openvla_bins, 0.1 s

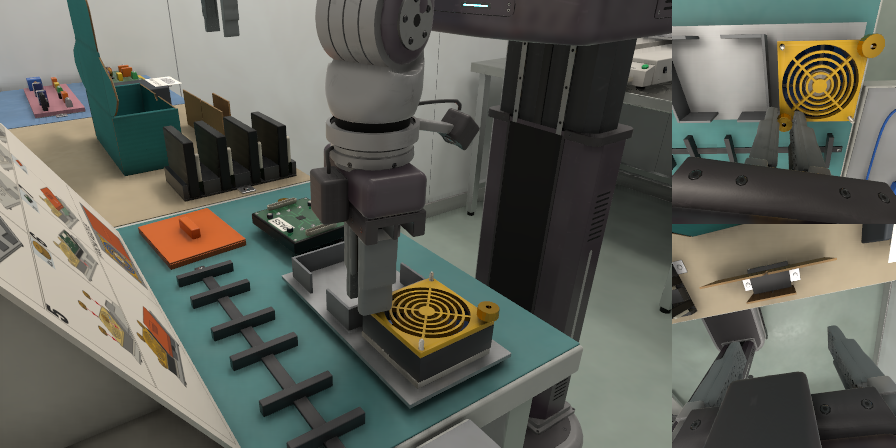R -223 -381 1031, 2 89 45, -52 -37 77, 94. L 29 58 463, 1 89 45, 34 42 -84, 16. Base. Camera 1173, -2 -90 -45

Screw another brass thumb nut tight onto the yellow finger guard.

128 128 128 128 128 128 255 128 128 128 128 163 145 0 128 128 128
